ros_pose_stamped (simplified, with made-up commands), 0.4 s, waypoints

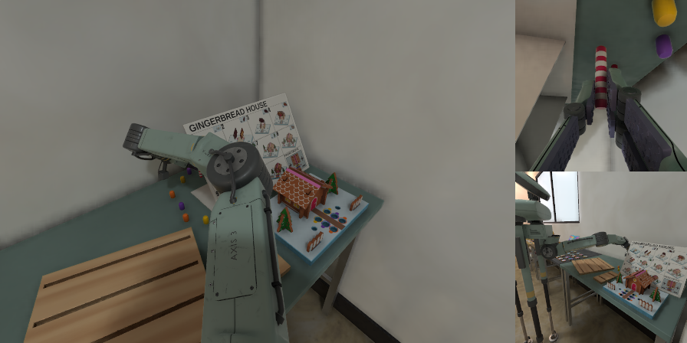R 972 24 77, 48 -52 -71, 74 68 0, 11. Base. Camera 242 -20 539, 80 -19 -57, -23 -97 0
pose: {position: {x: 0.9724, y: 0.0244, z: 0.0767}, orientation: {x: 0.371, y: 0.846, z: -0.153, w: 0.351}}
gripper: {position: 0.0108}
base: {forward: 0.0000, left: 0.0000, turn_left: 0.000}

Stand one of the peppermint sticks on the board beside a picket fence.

pose: {position: {x: 0.9050, y: 0.0518, z: 0.1327}, orientation: {x: 0.371, y: 0.846, z: -0.153, w: 0.351}}
gripper: {position: 0.0070}
base: {forward: 0.0000, left: -0.0002, turn_left: 0.000}
